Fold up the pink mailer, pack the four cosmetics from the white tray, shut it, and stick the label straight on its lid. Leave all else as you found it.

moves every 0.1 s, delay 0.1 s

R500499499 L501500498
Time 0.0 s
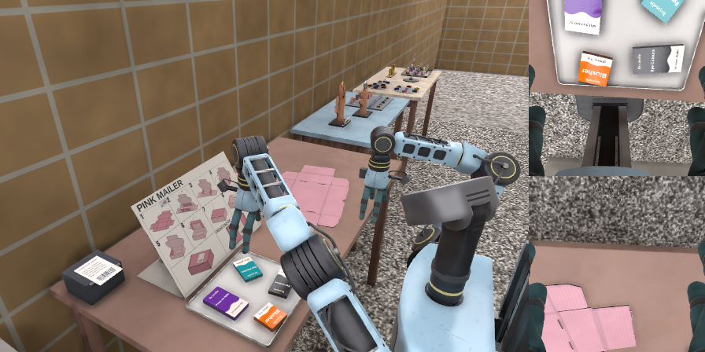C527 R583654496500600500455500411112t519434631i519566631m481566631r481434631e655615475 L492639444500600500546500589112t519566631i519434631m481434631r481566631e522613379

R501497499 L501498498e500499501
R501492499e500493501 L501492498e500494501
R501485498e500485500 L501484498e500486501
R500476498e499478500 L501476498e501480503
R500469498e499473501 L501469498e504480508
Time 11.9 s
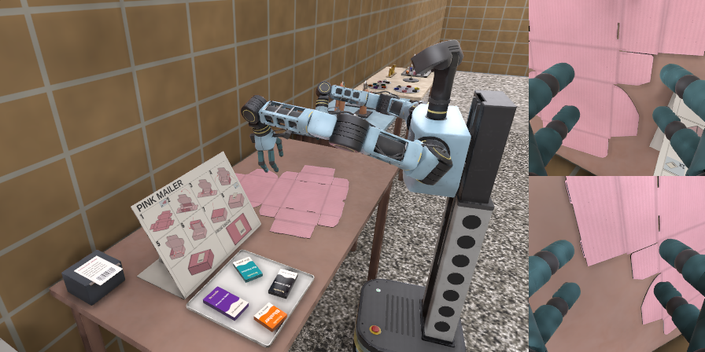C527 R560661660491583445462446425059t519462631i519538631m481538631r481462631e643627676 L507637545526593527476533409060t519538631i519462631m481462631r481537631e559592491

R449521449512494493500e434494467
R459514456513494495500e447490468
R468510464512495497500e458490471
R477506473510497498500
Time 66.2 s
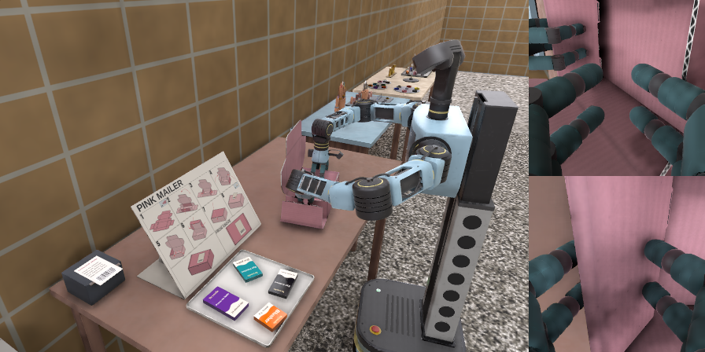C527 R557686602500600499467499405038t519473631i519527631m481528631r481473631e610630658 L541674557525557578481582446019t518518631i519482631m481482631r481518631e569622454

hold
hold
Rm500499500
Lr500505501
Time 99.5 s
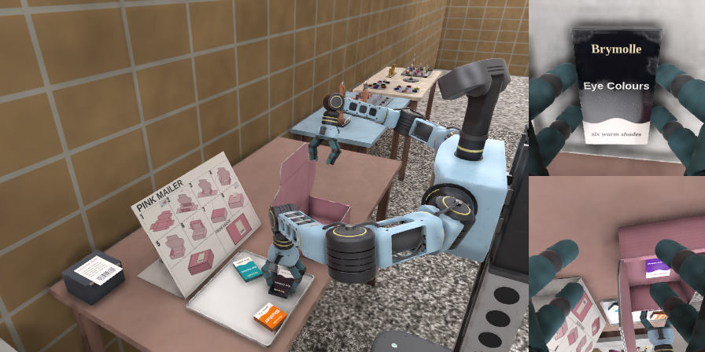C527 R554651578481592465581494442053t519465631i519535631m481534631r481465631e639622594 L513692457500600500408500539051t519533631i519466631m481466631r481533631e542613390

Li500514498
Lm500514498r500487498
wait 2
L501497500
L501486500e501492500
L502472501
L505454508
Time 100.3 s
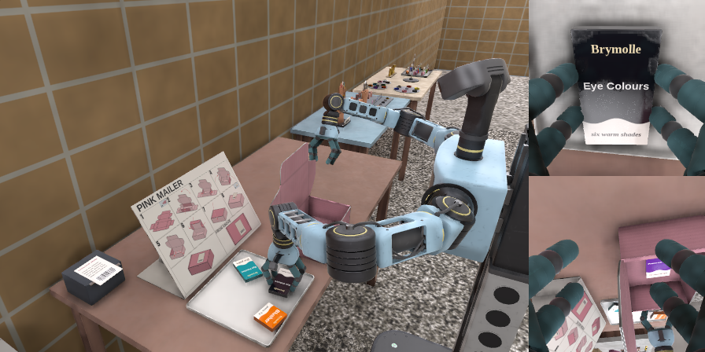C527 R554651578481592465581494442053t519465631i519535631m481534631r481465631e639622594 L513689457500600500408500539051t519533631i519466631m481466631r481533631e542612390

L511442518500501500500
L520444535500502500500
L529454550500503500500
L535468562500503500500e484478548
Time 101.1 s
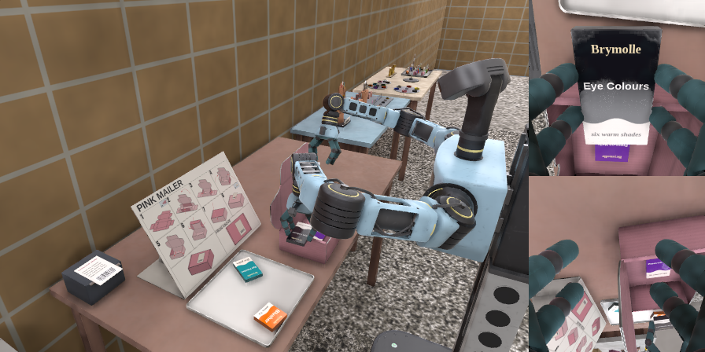C527 R554651578481592465581494442053t519465631i519535631m481534631r481465631e639622594 L530666488499600499410500543051t519533631i519466631m481466631r481533631e537599413

L538500573501504499500e499495573
L535512568501503499500
L531526560501503500500
L522545541
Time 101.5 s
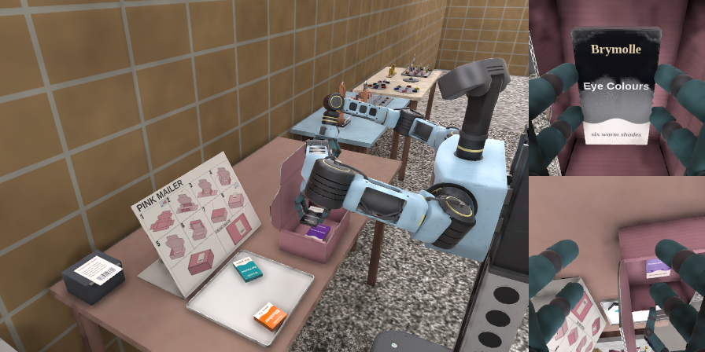C527 R555651578481592465581494442053t519465631i519535631m481534631r481465631e639622594 L541669510500600499412501547051t519533631i519466631m481466631r481533631e537599436

L512557522
L505555507
L501544500
L501527499
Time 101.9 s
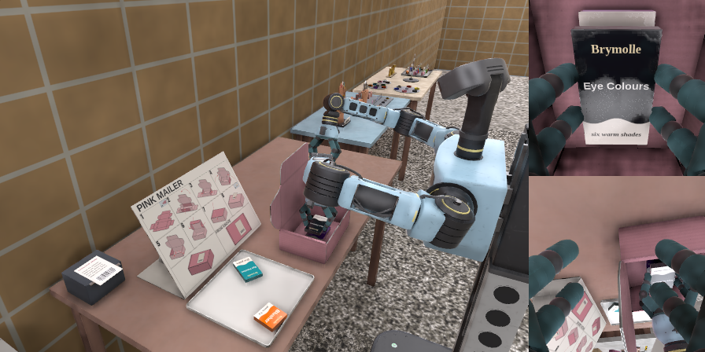C527 R554651578481592465581494442053t519465631i519535631m481534631r481465631e639622594 L544686516500600499412500548051t519533631i519466631m481466631r481533631e537607444

L501513499501500500500
hold
hold
hold
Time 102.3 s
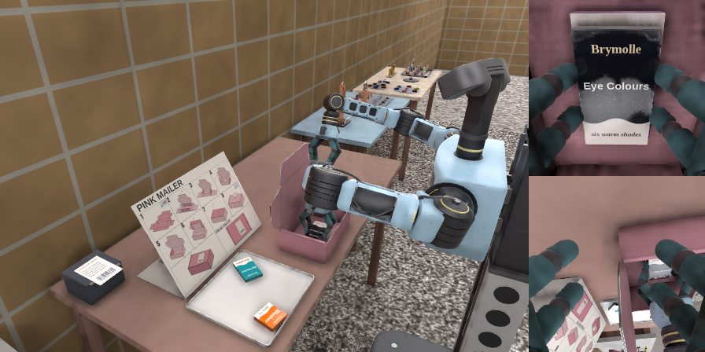C527 R555651578481591464581494442053t519465631i519535631m481534631r481465631e639622594 L544689516500600500412500548051t519533631i519466631m481466631r481533631e537609444

hold
hold
L500499498
hold
hold
L500499498
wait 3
Lt500496499i500507499m500507499r500493499
Lt500501500i500501500m500501500r500501500
Lt500502500i500498500m500498500r500502500
Lt500504500i500496500m500496500r500504500
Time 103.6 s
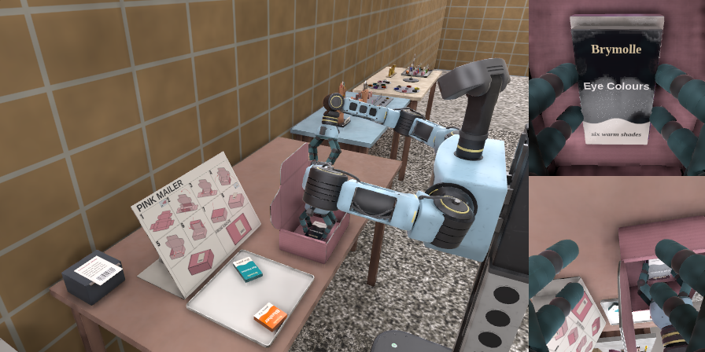C527 R554651578481591464581494442053t519465631i519535631m481534631r481465631e639622594 L544689516500600500412500548053t519535631i519465631m481466631r481535631e537609444

Lt500507500i500492500m500492500r500507500
hold
Li500496500m500496500r500504500
Lt500501500
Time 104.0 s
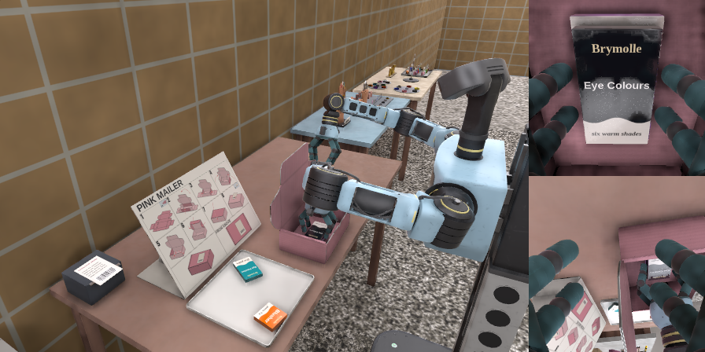C527 R555651578481591464581494442053t519465631i519535631m481534631r481465631e639622594 L544689516500600500412500548066t519541631i519459631m481459631r481541631e537609444

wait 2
L501492499
L501477499
L500459497
L499442495500499500500
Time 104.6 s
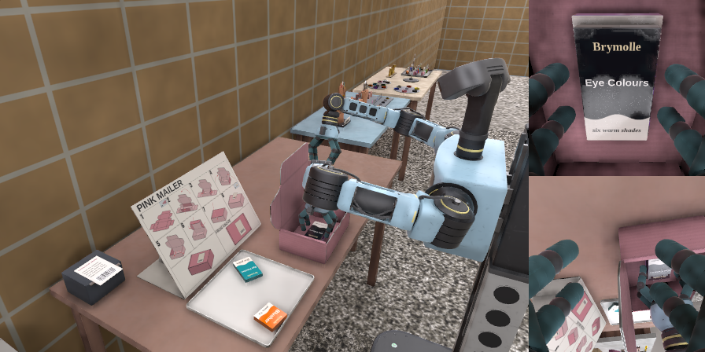C527 R554651578481591464581494442053t519465631i519535631m481534631r481465631e639622594 L544685516500600500412500548067t519541631i519458631m481459631r481541631e537606443

L493441483500495500500
L484453464500488500500
L475471446500483500500e498484445
L469485434500479499500
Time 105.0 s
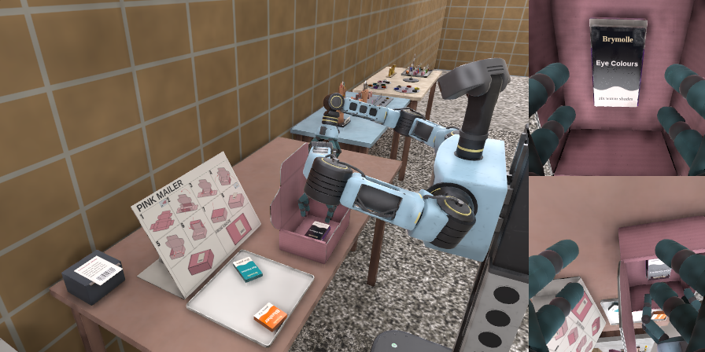C527 R555651578481591464581494442053t519465631i519535631m481534631r481465631e639622594 L542669512499600500410499543067t519541631i519458631m481459631r481541631e537600436

L466494429500478499500
L465497429499477499500
R501499499 L464499429499477500500
L463500429499476500500
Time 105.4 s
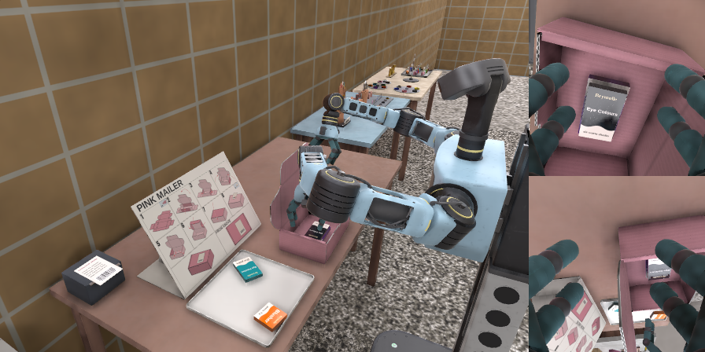C527 R554651578481591464581494442053t519465631i519535631m481534631r481465631e639622594 L530665488500600501402500518067t519541631i519458631m481459631r481541631e538599409

L460501432499476500500
L454503437499474500500e514511458
L446506453499473500500e507507480
L438511474499471500500
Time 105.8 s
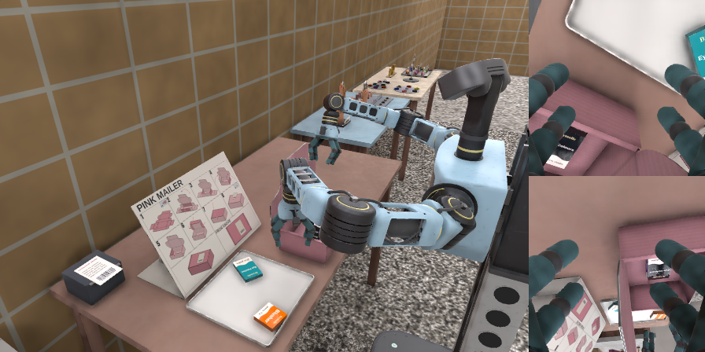C527 R555651577481592464581494442053t519465631i519535631m481534631r481465631e639622594 L515665467500600501400500490067t519541631i519458631m481459631r481541631e542603394

L434517497499472500500
L434525515499474501500
L446531520499479501500
L464536515499485502500
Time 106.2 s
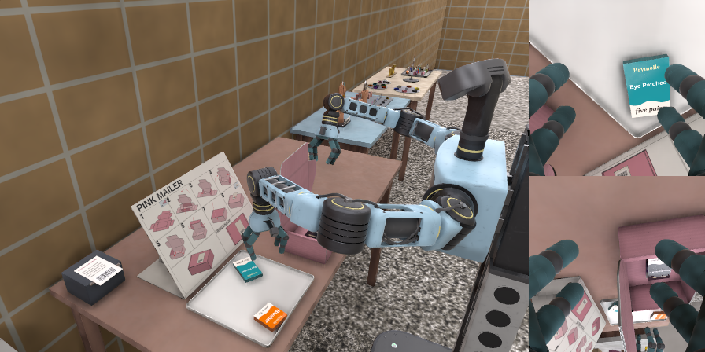C527 R554651578481592465581494442053t519465631i519535631m481534631r481465631e639622594 L495671466502600500408502461067t519541631i519458631m481459631r481541631e537605406

L481532507500491502500
L492521501
hold
hold
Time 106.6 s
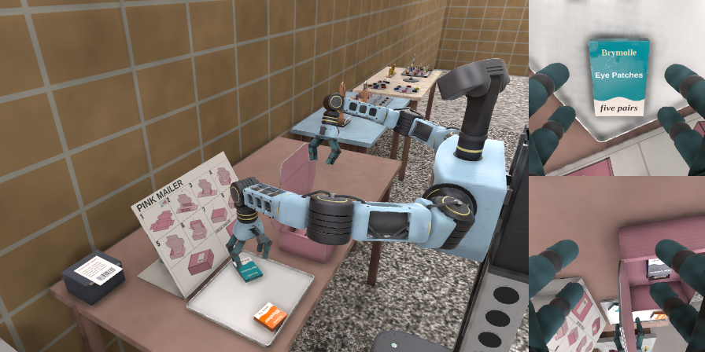C527 R554651578481592465581494442053t519465631i519535631m481534631r481465631e639622594 L488680469501600500412501452067t519541631i519458631m481459631r481541631e535609411

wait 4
L501500500
hold
hold
L499511505
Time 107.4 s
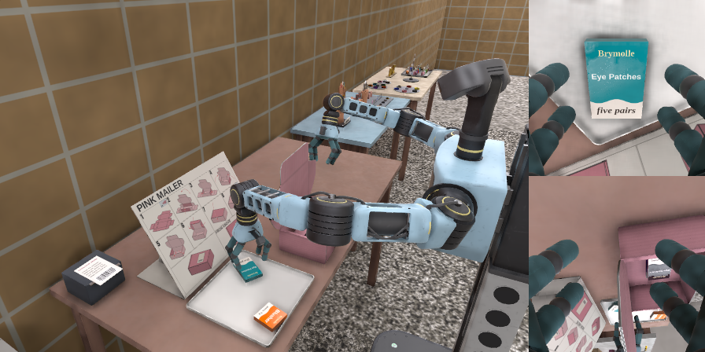C527 R554651578481592465581494442053t519465631i519535631m481534631r481465631e639622594 L487681469500600500412500452067t519541631i519458631m481459631r481541631e535609411

L497523509500499500500
L497531509
L497531506
L499521502
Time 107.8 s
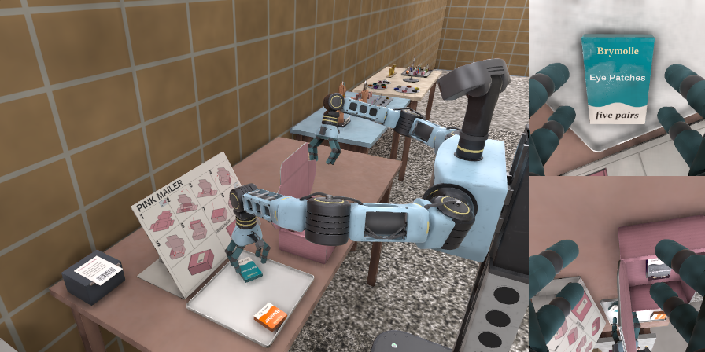C527 R554651578481592465581494442053t519465631i519535631m481534631r481465631e639622594 L486688472500600500413500451067t519541631i519458631m481459631r481541631e534613415

L500511500
hold
hold
hold
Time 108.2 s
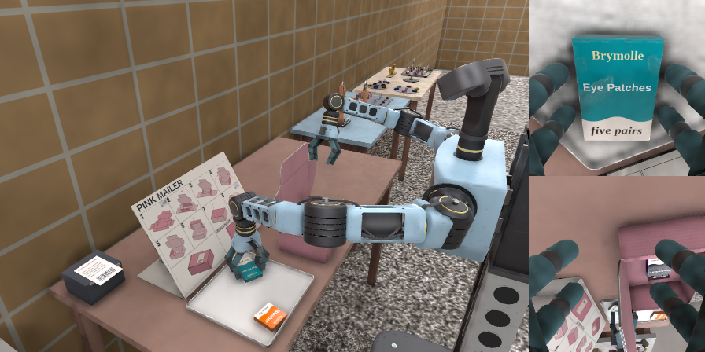C527 R554651578481592465581494442053t519465631i519535631m481534631r481465631e639622594 L486692472500600500413500451067t519541631i519458631m481459631r481541631e534614416

Lt500495500i500505500m500505500r500495500
hold
Lt500495500i500505500m500505500r500495500
Lt500495500i500505500m500505500r500495500
Lt500495500i500505500m500505500r500495500
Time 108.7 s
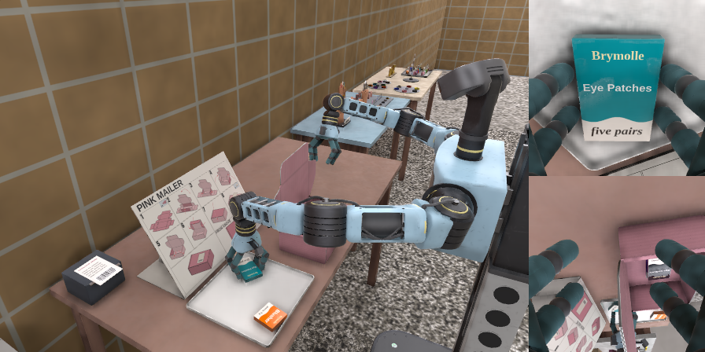C527 R554651578481592465581494442053t519465631i519535631m481534631r481465631e639622594 L486692472500600500413500451058t519537631i519463631m481463631r481537631e534614416

Lt500499500i500505500m500505500r500495500
Lt500498500i500504500m500504500r500497500
Lt500495500i500509499m500509499r500492499
Lt500490499i500514498m500514498r500486498
hold
Lr500486498
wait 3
L501497500
L501487500
L502473499
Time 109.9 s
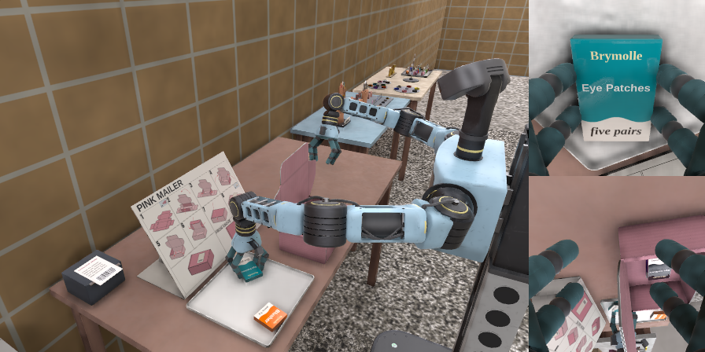C527 R554651578481592465581494442053t519465631i519535631m481534631r481465631e639622594 L486692472500600500413500451053t519534631i519465631m481465631r481534631e534614416

L508455495500502500500e505478488
L517443490500505500500e508472479
L532444480500511500500
L547453473500516500500
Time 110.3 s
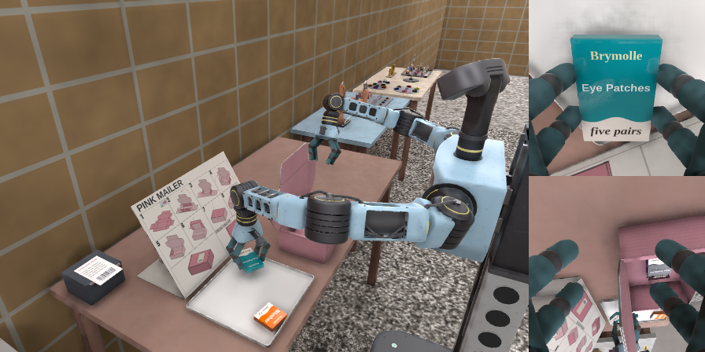C527 R554651578481592464581494442053t519465631i519535631m481534631r481465631e639622594 L489678471500600500411500454053t519534631i519465631m481465631r481534631e536606409

L560466474499522500500
L568476483499526499500
L567485507499528499500
L562491530499529499500e499490508
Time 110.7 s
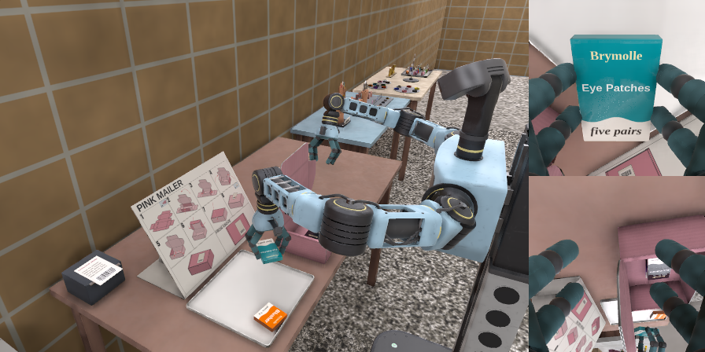C527 R555651577481592464581494442053t519465631i519535631m481534631r481465631e639622594 L507667463499600500403499476053t519534631i519465631m481465631r481534631e542603394

L554496550499528499500e490487533
L548498561500526499500e486487549
L543500567500524499500e486489559
L541501569500524499500e489490565
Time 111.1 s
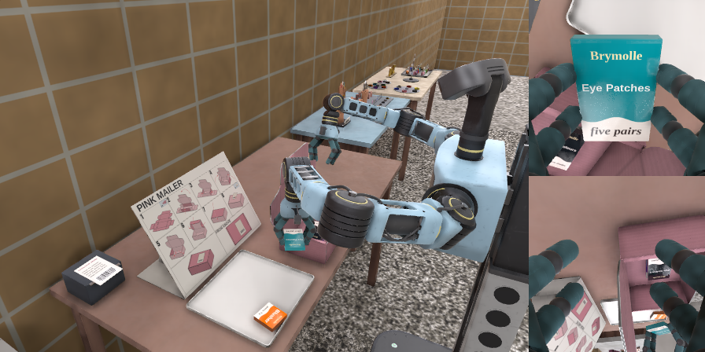C527 R554651578481592465581494442053t519465631i519535631m481534631r481465631e639622594 L523665476499600499400499503053t519534631i519465631m481465631r481534631e540600402

L540501571501524499500
L538502571501524499500
L536509569501523499500
L533520563501521499500
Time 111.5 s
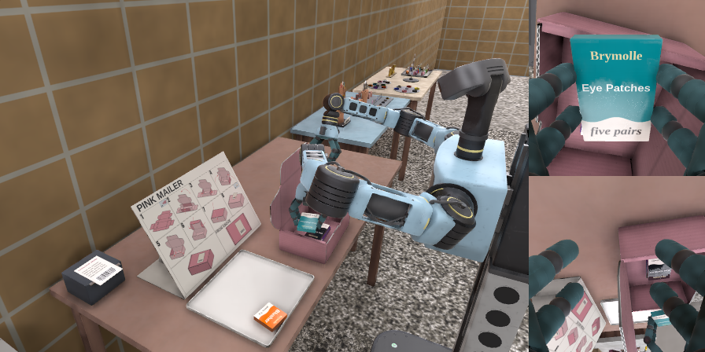C527 R554651578481592465581494442053t519465631i519535631m481534631r481465631e639622594 L537666501499600499405500532053t519534631i519465631m481465631r481534631e537597429

L524537545501515499500
L515551526501509500500
L507550510
L503541503
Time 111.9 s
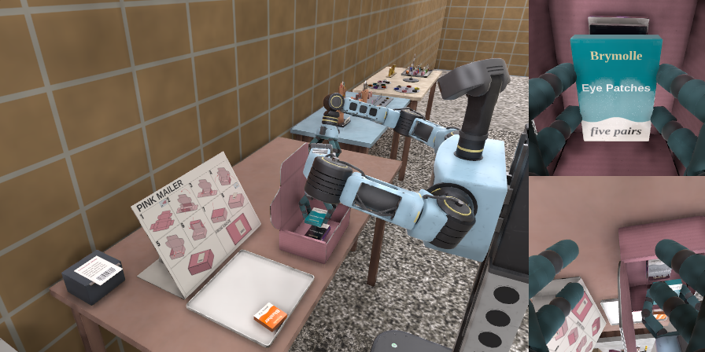C527 R555651578481592464581494442053t519465631i519535631m481534631r481465631e639622594 L544678515500600499412501547053t519534631i519465631m481465631r481534631e538604443

L501525500
hold
L501504499501500500500
hold
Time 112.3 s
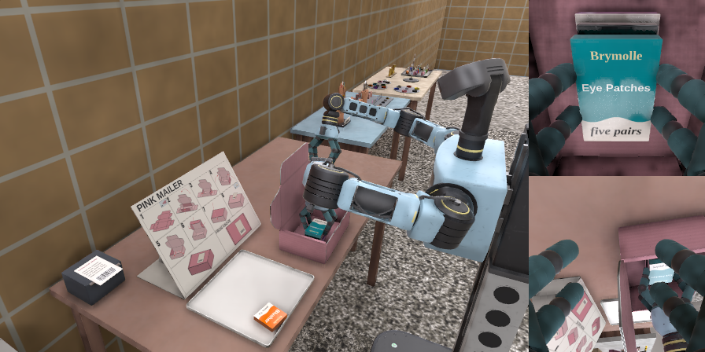C527 R555651578481592464581494442053t519465631i519535631m481534631r481465631e639622594 L544686516500600499412500548053t519534631i519465631m481465631r481534631e537607444

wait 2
Lt500496499i500507499m500507499r500493499
Lt500500499i500501500m500501500r500501500
Lt500502500i500498500m500498500r500502500
Lt500504500i500496500m500496500r500504500
Lt500509501i500491500m500491500r500509500
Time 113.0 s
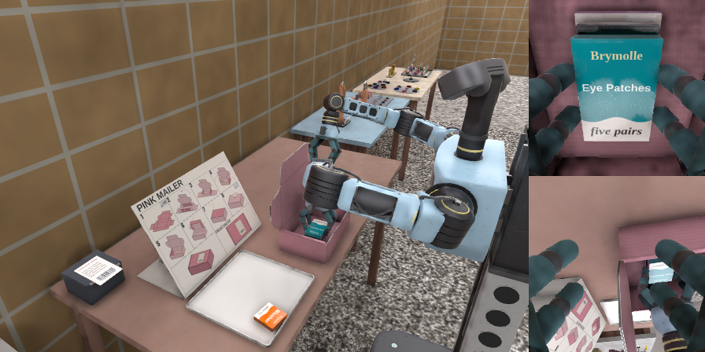C527 R555651578481591464581494442053t519465631i519535631m481534631r481465631e639622594 L544686516500600500412500548056t519536631i519463631m481464631r481536631e537607443

Lm500491500
Li500495500m500495500r500506500
Lt500501500r500502500
hold
hold
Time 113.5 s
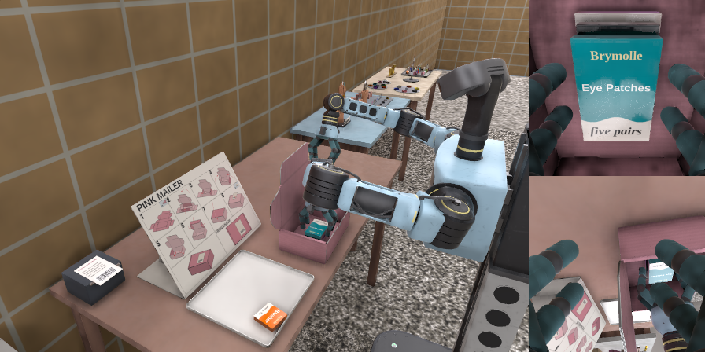C527 R555651578481591464581494442053t519465631i519535631m481534631r481465631e639622594 L544686516500600500412500548071t519544631i519456631m481456631r481544631e537607443

L500491499
L500476499
L499458495500498500500
L495444487500495500500
L488446472500489500500e501473468
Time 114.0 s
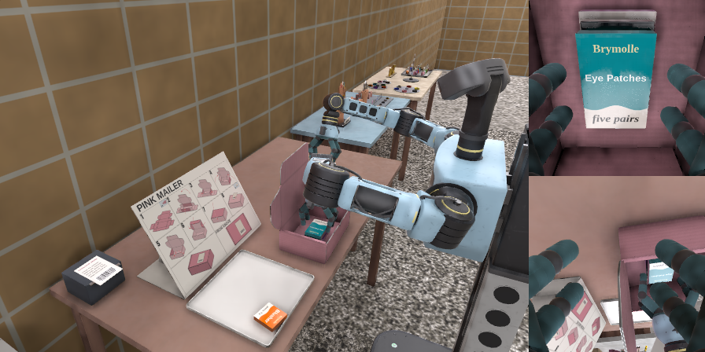C527 R555651578481591464581494442053t519465631i519535631m481534631r481465631e639622594 L544678516500600500412500547071t519543631i519456631m481456631r481544631e537602440

L479462453500481500500
L472480438500474500500
L467492429500470500500
L466499425500468500500
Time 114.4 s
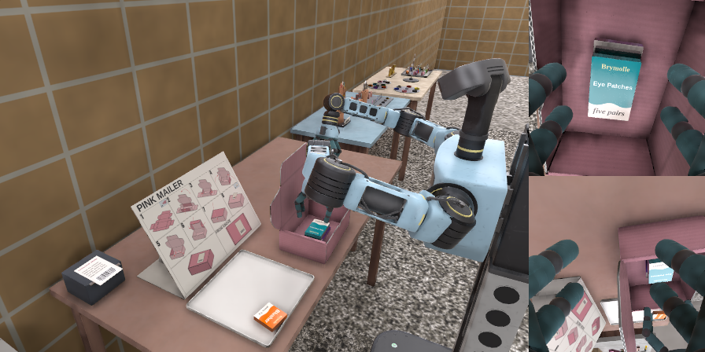C527 R555651578481591464581494442053t519465631i519535631m481534631r481465631e639622594 L537666501499600501404499527071t519543631i519456631m481456631r481544631e537597422

L467502424499468500500
L468504424499467499500
L468506424499468499500e517513439
L468507424499468500500e521515442
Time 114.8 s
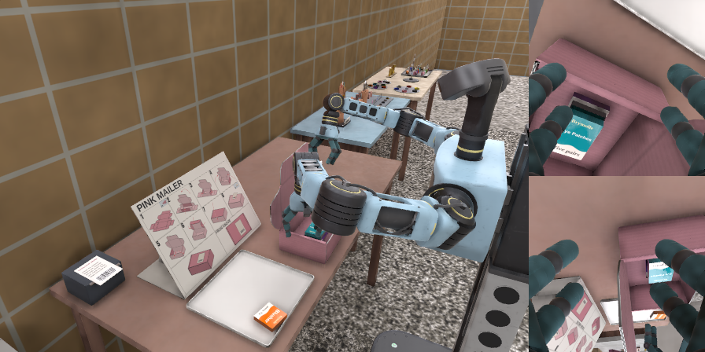C527 R555651578481591464581494442053t519465631i519535631m481534631r481465631e639622594 L525666477500600501400500491071t519543631i519456631m481456631r481544631e540601400

L468509424499468500500e524518445
L468509424499467500500e525522451
L468509425499467500500e526521457
L469512425499468500500e526524462
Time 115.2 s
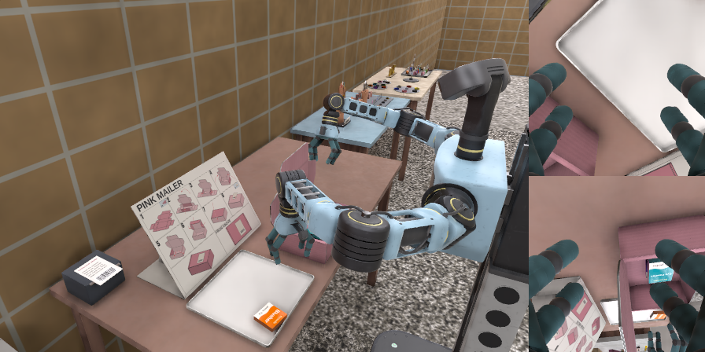C527 R554651577481591464581494442053t519465631i519535631m481534631r481465631e639622594 L514669454500600501410500457071t519543631i519456631m481456631r481544631e548607382

L470517427499469500500e524527468
L474525436499473500500
L481531452498480500500
L489529470498487501500
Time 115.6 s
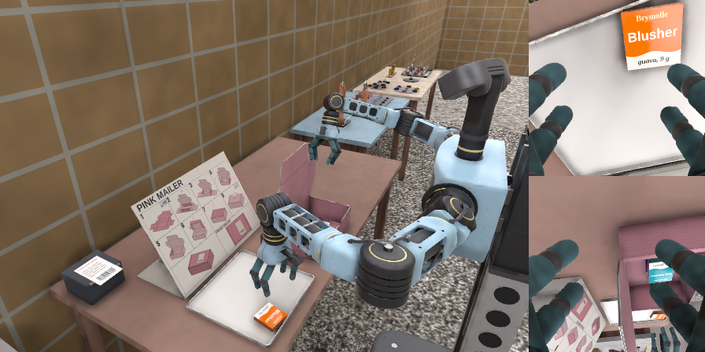C527 R554651577481592465581494442053t519465631i519535631m481534631r481465631e639622594 L504675432500600501428501430071t519543631i519456631m481456631r481544631e555615373

L495520484
L499509493499497501500
hold
L501500499
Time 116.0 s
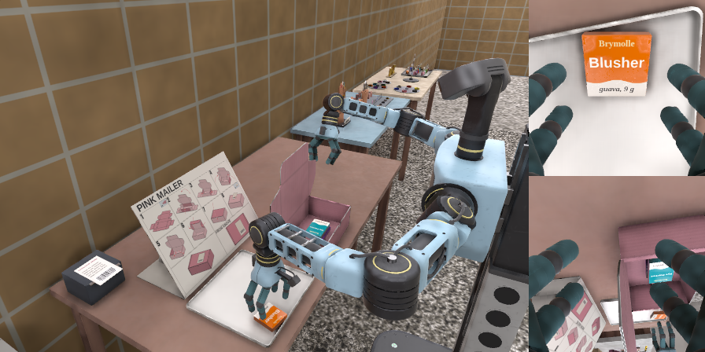C527 R554651577481592465581494442053t519465631i519535631m481534631r481465631e639622594 L502681426500600500434500424071t519543631i519456631m481456631r481544631e556616372

hold
L501502500
L501512501
L501524501500499500500
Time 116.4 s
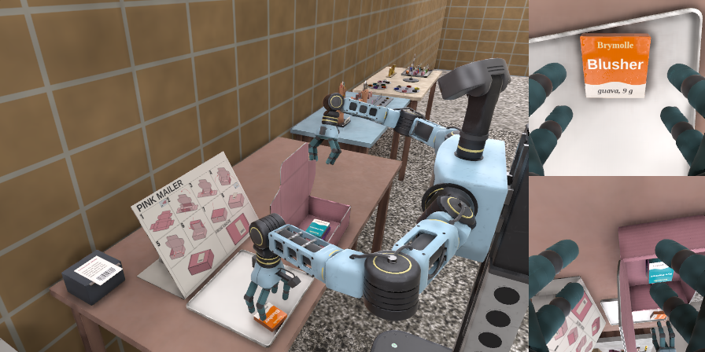C527 R554651577481592465581494442053t519465631i519535631m481534631r481465631e639622594 L502682426500600500435500424071t519543631i519456631m481456631r481544631e556616372

L501530501
L501529500
L502520500
L502511499
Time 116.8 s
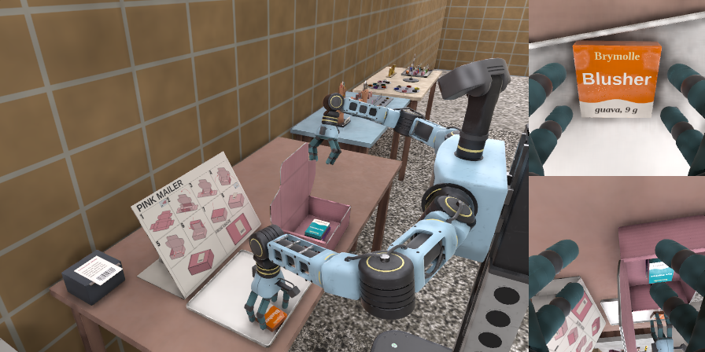C527 R554651577481592465581494442053t519465631i519535631m481534631r481465631e639622594 L502691426500600500435500424071t519543631i519456631m481456631r481544631e554617374

hold
hold
hold
Lt500496500i500505500m500504500r500496500
L500499500
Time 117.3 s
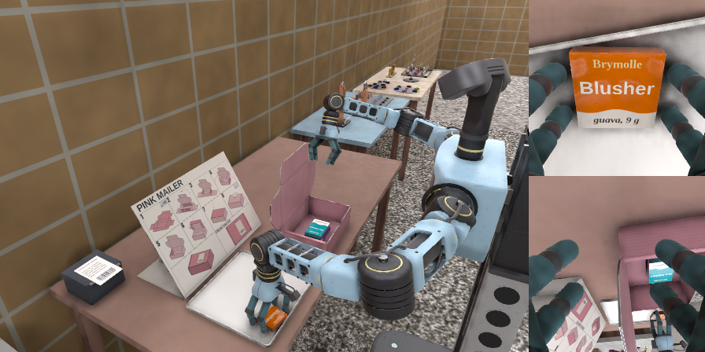C527 R554651577481592465581494442053t519465631i519535631m481534631r481465631e639622594 L502693426500600500435500424070t519543631i519457631m481457631r481543631e554618374

Lt500496500m500504500r500495500
Lt500496500i500505500m500504500r500496500
Lt500496500i500505500m500505500r500495500
Lt500495500i500505500r500495500
Lt500500499i500499500m500505500r500495500
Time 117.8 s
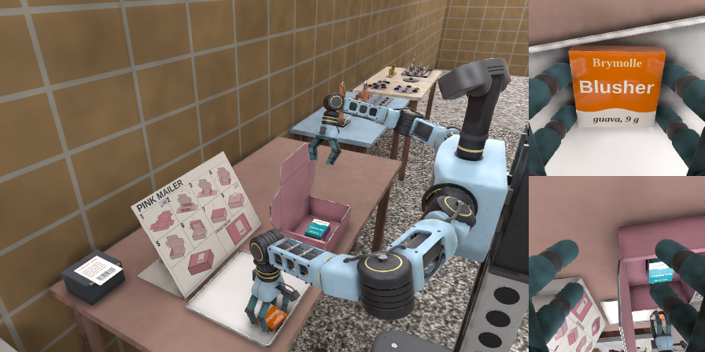C527 R554651577481592465581494442053t519465631i519535631m481534631r481465631e639622594 L502692426500600500435500424059t519537632i519462631m481462631r481537631e554618374

Lt500498500i500504500m500503500r500497500
Lt500495499i500510499m500509499r500492499
Lt500491499i500516498m500514498r500487498
Lt500491499m500514498r500486498
Li500514498
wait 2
L501497500
L501486500
L502471502500501500500
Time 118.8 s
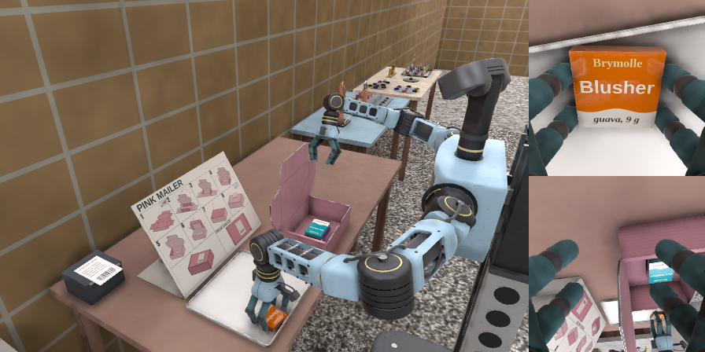C527 R554651577481592465581494442053t519465631i519535631m481534631r481465631e639622594 L502692426500600500435500424057t519537631i519464631m481463631r481536631e554618374

L506455510500504500500
L511444521500509500500
L518449539500516500500
L525460554500523500500
